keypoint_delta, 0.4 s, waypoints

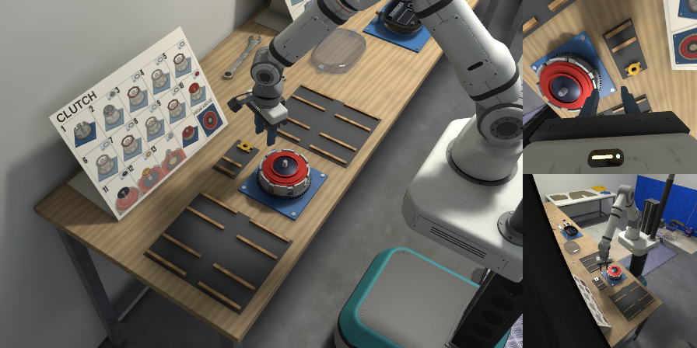R 29 1019 962, 0 100 0, -57 0 82, 40. Base. Camera 1118, 1 77 63, 100 -2 0

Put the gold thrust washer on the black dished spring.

R450563543506501506492500494
